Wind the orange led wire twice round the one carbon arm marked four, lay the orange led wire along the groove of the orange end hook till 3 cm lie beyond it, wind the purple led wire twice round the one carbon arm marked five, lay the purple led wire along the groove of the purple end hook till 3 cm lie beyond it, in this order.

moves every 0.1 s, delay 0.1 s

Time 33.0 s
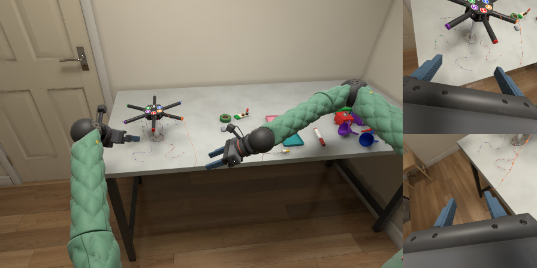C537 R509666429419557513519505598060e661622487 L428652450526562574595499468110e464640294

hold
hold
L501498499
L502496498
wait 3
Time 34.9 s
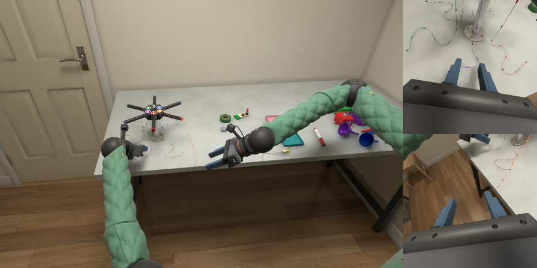C537 R509666429419557513519505598060e661622487 L437686474525560576595499469036e473657315

L511504529502497500500
L510502527503497500500
L507499523503497500500
L506498518502497500500
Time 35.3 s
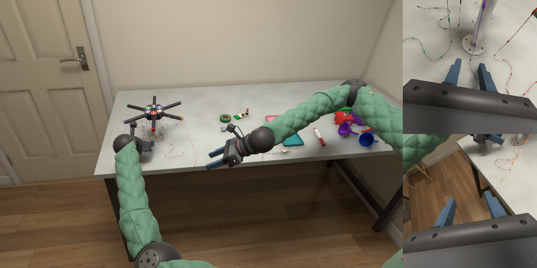C537 R509666429419557513519505598060e661622487 L442690489523557579596500472036e480658329

L504497510
hold
hold
L500498498501500500471
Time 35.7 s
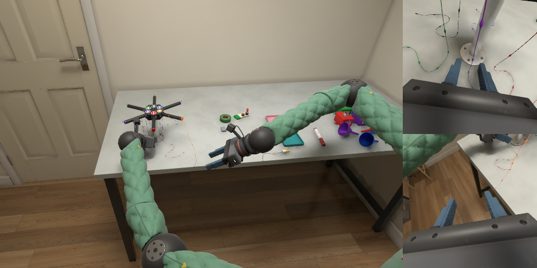C537 R509666429419557513519505598060e661622487 L444690493521556580597500474036e482658331

L500498498
hold
hold
hold
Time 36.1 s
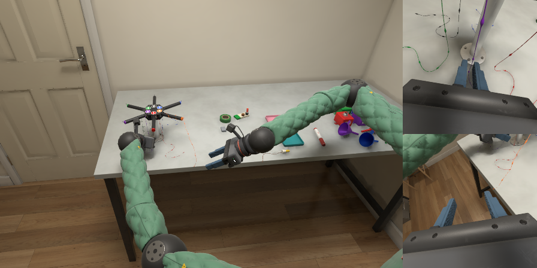C537 R509666429419557513519505598060e661622487 L444690493521555581597500474004e482658331

hold
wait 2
L497500489501499500500
L494502479501498499500
L491501470501497499497e490507478
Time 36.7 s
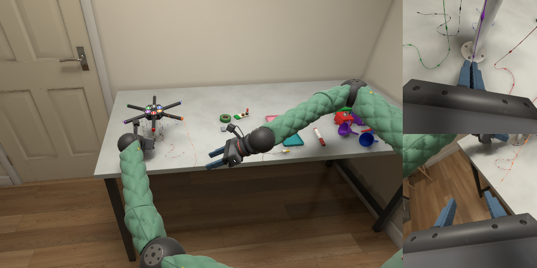C537 R509666429419557513519505598060e661622487 L442691489520555581597500476004e479660326

L490499466502498499500e489507473
L489498461502498499500
L489499459501498499506
L488500457499497499500
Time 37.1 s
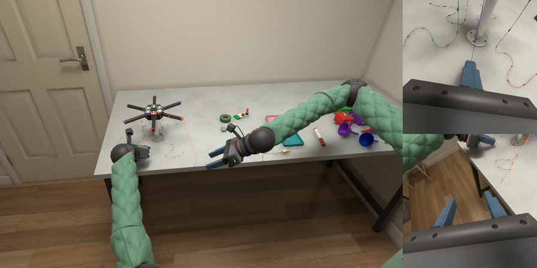C537 R510666429419557513519505598060e661622487 L439690476518552583598500479000e474661313

L487507456498497499500
R499499499 L487500461499497500500
L491498467499497500500
R502498499 L495497475499497501500
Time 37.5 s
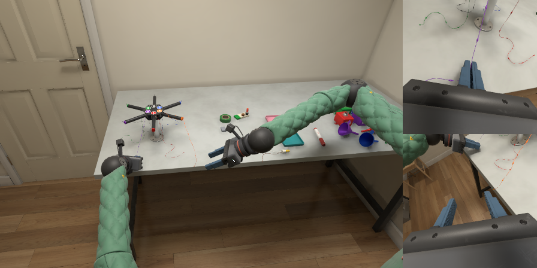C537 R509666429419558513519505598060e661622487 L433691459514553583599499484002e468662295

L497497483499497501495
L498494491
L499493494
hold
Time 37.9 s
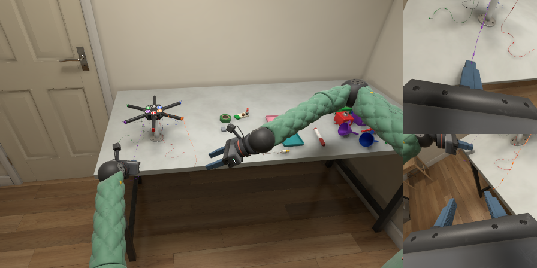C537 R509666429419557513519505598060e661622487 L431690453511554583599500487000e466660287

L501497499
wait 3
L501498499
hold
hold
L499481498500498500500
L497463496500496500500
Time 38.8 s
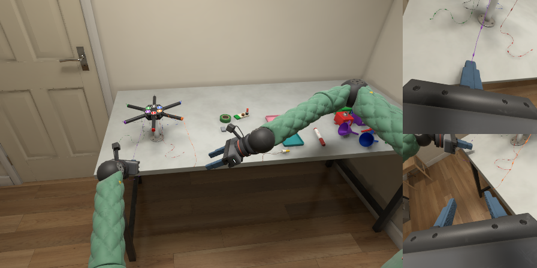C537 R509666429419557513519505598060e661622487 L431689453511554583599499487000e465658286

L497452496500495501500
L498454498500496501500
L497452502500496501500
L497453505500496501500
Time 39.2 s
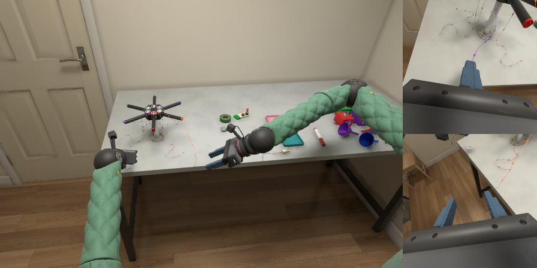C537 R509666429419557513519505598060e661622487 L430672452506554584600500493000e463650284

L496452510501496501500
L495453514501495501500
L495451520502495501500e504477529
L494453526502496502500e507477535
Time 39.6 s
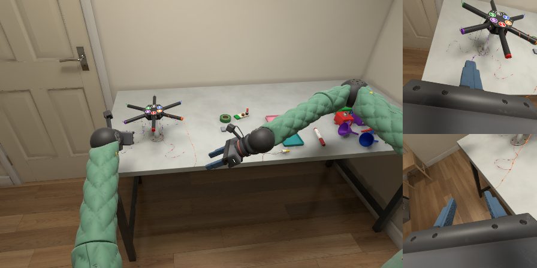C537 R509666429419557513519505598060e661622487 L427650457499553585600501501000e463637291

L492457531502496502500
L489461537503495502500
L486469540503495502500
L483474544504495502500
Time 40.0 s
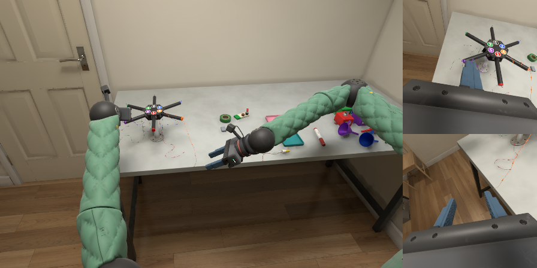C537 R509666429419557513519505598060e661622487 L422633471492550586600504507000e467627308

L481484543504495502500
L479491543504495503500
L478500539504495503500
L479508533504495503500
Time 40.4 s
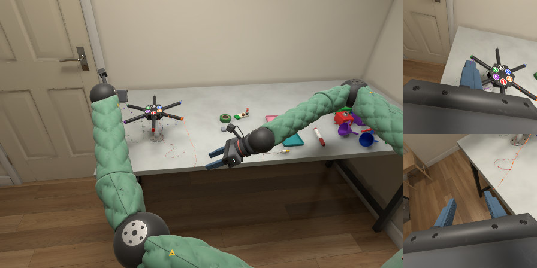C537 R509666429419557513519505598060e661622487 L414628488486546588599505512000e475625326

L479518521504495503500
R500498498 L479525510504495503500
L478533497503495503500
L479536487503496503500
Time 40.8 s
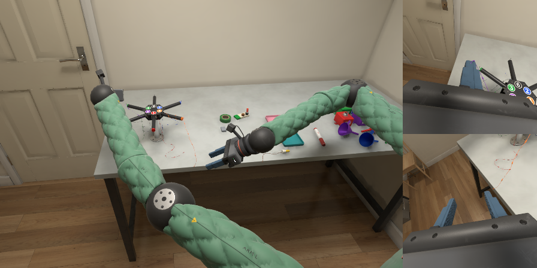C537 R509666429419557513519505598060e661622487 L404636500479540589598508519000e489627347

L479542481503497503500
L483545480502497502500
L491547484
L498547487501499501500
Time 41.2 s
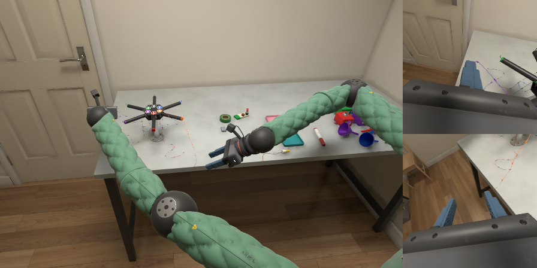C537 R509666429419557513519505598060e661622487 L395653496474537589597511523000e488636346

L507550491500499501500
R500499499 L511547492499499500500
L514539489497500499500
L517531482496501499500
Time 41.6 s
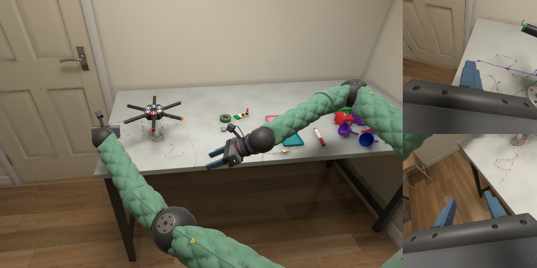C537 R509666430419557513519505598060e661622487 L396678494473538589596511524000e486651341

L519521473497501499500
L520514466497502499500
R500498498 L524507461496502499500
L530500458495502500500
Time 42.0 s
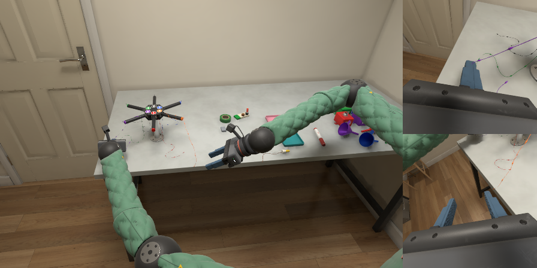C537 R509666429419557513519505598060e661622487 L402688484475542587597511522000e477655325

L534493458495502500500
R501499499 L538488461496502500500
L537474456496501501500
R499493487 L539469457497502501500
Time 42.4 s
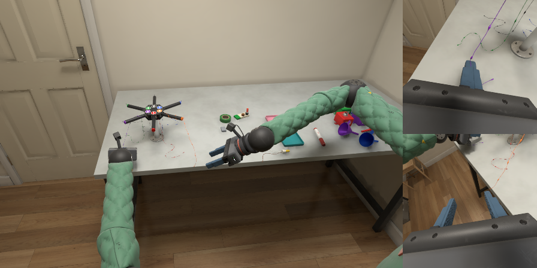C537 R510667433419558513520506598060e662622487 L417688471477548585597513519000e466650300

R501497495 L538467469496502501500
R502503507 L538469488495502501500
R500505510 L533465497495502502500
R500501504 L525454499497502503500e498476504
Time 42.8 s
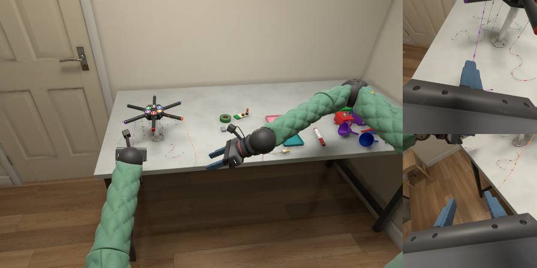C537 R509666429419557513519505598060e661623487 L434673456477552582597516516000e463642285

R501497499 L518445504498502504500e500473511
L510444508498502505500e502475520
L500447515498502505500e504475528
L488453520499501505500e506479533
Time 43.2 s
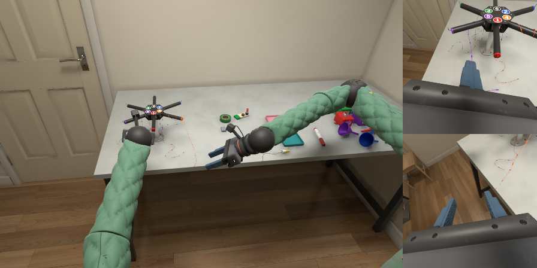C537 R509666429419557513519505598060e661623487 L440651459476553581596523513000e462629289

Re497500500 L478458526500501505500e509483538
L472464530501502505500
L470474535502502505500
L470479539503502505500
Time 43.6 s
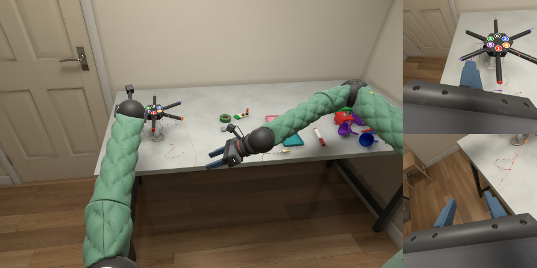C537 R509666429419557513519505598060e661622487 L430635471475552582595530510000e466623304

L471489543504503504500
L472496544505504503500
L474504541506503502500
L476509533507503502500
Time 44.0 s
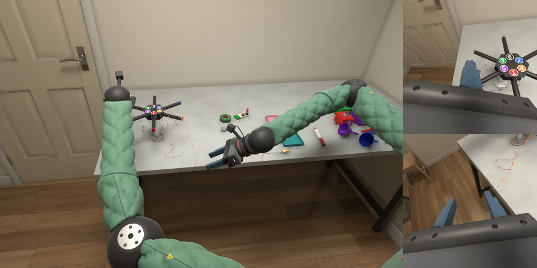C537 R509666429419557513519505598060e661622487 L419632488477547585594533507000e473624322

L476515522507503502500
L475521510507502501500
L475531497507502501500
L477537488507503501500
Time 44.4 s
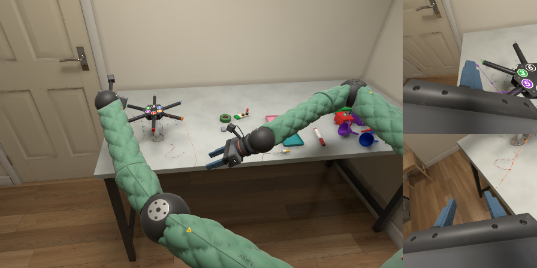C537 R510666429419557513519505598060e661622487 L407639499481540590594534505000e485631342

L482544482506503500500
L490545481504502500500
L496530484
L502508490501500500500
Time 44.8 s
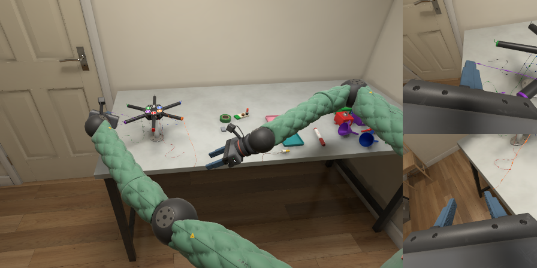C537 R510666430419557513519505598060e661622487 L398658495485533593594534503000e488642345

L505495494501500500500
R501498499
hold
L504498495
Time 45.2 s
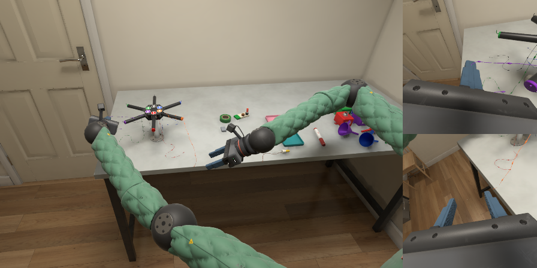C537 R510666429419557513519505598060e662622487 L398661494486531594594534503000e488644344

L509514497500501500500
R500499498 L516534499500502499500
L521541501498503497500
L522531499497502496500
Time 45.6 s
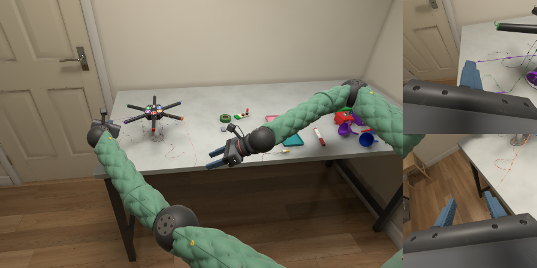C537 R510666429419557513519505598060e661622487 L401672495488532594595533501000e490650346

L521520492496502496500
R500498498 L516515483496502496500
L515509479496502496500
L518508472495502495500
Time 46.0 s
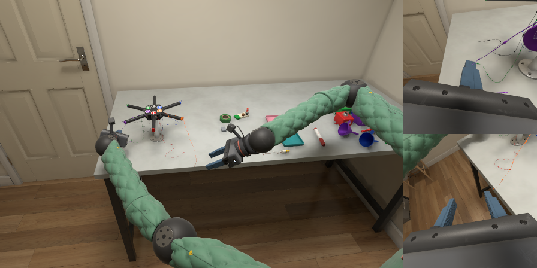C537 R509666429419557513519505598060e661622487 L408682493493538592596527496000e484658336

L522505465494503495500e479506461
L525496461493503496500e478499457
L527487460493502496500e479494458
L526477463494502496500e483489463
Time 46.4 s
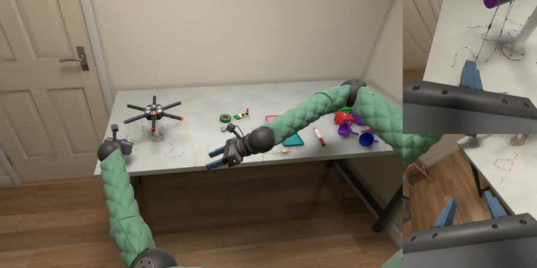C537 R509666430419557513519505598060e662622487 L418684479499547588598520491000e472657312

L522469469494502496500
L516461476494502497500
R501499500 L510456484494502497500
L503454494495502498500
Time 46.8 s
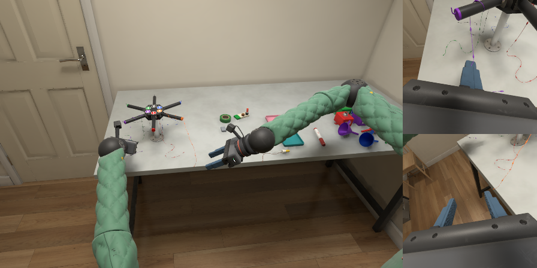C537 R509666429419557513519505598060e661622487 L426673468502553585598515488000e467650302

L497454503496501498500
L490460511497501499500
L484468517497501499500
L481479521497500499500
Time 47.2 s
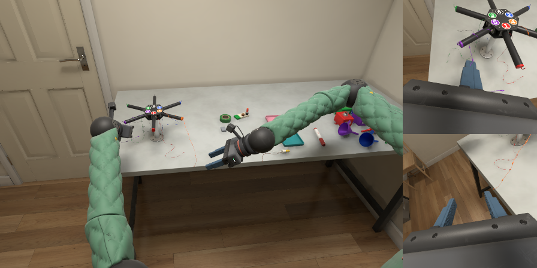C537 R509666429419557513519505598060e661622487 L423653470506558581598511485000e469637311

L478489523
L478500522498500501500
R500498498 L480507520
L485513517499499500500
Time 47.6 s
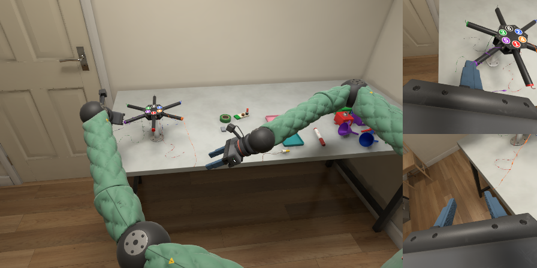C537 R509666430419557513519505598060e661622487 L413651480507561579598510484000e478632331

L489517511
L494517503500499500500
L496515494
L496510485501499500500
